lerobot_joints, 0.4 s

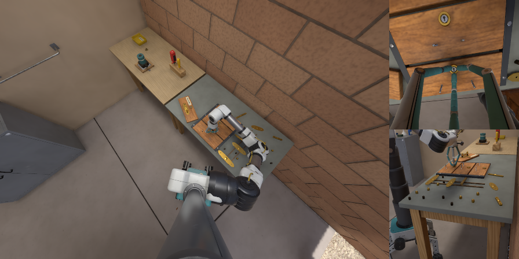R joints 47 28 -59 98 -126 101 41, 457 -45 41, 0 0 -100, -96 -27 0, 14, tips 0 -13 199, 12 7 199, -12 7 199. Torso joints 465. Base. Camera 33 5 1124, 35 8 -93, 21 -98 0
{"j1.pos": 47.5, "j2.pos": 27.8, "j3.pos": -59.3, "j4.pos": 97.6, "j5.pos": -126.3, "j6.pos": 100.7, "j7.pos": 40.6, "grip.pos": 8, "thumb_x.pos": 0.0, "thumb_y.pos": -12.7, "thumb_z.pos": 199.3, "index_x.pos": 12.1, "index_y.pos": 7.3, "index_z.pos": 199.3, "middle_x.pos": -12.0, "middle_y.pos": 7.0, "middle_z.pos": 199.3, "t1.pos": 464.7, "forward.pos": 0.0, "left.pos": 0.0, "turn_left.pos": 0.0}

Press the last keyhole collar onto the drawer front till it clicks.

{"j1.pos": 47.3, "j2.pos": 27.8, "j3.pos": -59.4, "j4.pos": 97.5, "j5.pos": -126.5, "j6.pos": 100.4, "j7.pos": 40.5, "grip.pos": 3, "thumb_x.pos": 0.0, "thumb_y.pos": -10.0, "thumb_z.pos": 197.9, "index_x.pos": 8.9, "index_y.pos": 5.1, "index_z.pos": 197.9, "middle_x.pos": -8.8, "middle_y.pos": 5.1, "middle_z.pos": 197.8, "t1.pos": 464.7, "forward.pos": 0.1, "left.pos": 0.0, "turn_left.pos": 0.0}
